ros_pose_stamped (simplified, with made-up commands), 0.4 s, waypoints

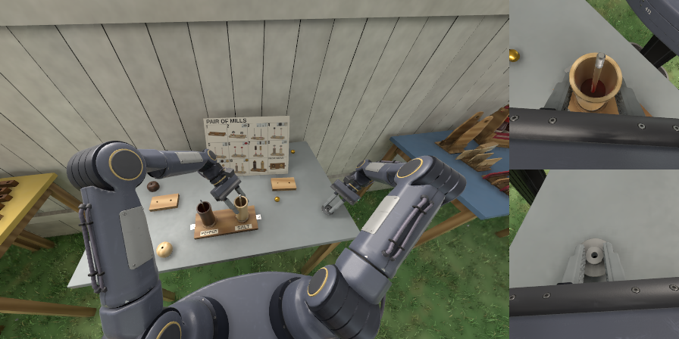R 386 -401 26, -27 66 -70, 92 38 0, 23. L 409 -14 107, -50 -50 -71, -71 71 0, 51. Base. Camera 52 -14 697, 67 -10 -73, -15 -99 0
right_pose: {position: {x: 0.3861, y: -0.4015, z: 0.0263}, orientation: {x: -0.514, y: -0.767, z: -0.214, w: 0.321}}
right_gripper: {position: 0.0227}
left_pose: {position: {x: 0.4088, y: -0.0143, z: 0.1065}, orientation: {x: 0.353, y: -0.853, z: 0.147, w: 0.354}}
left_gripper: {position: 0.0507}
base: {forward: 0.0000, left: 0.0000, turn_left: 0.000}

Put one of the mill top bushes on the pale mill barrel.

right_pose: {position: {x: 0.3872, y: -0.3862, z: 0.0569}, orientation: {x: -0.515, y: -0.766, z: -0.215, w: 0.319}}
right_gripper: {position: 0.0000}
left_pose: {position: {x: 0.4082, y: -0.0139, z: 0.1036}, orientation: {x: 0.353, y: -0.853, z: 0.147, w: 0.355}}
left_gripper: {position: 0.0657}
base: {forward: 0.0002, left: 0.0001, turn_left: 0.000}
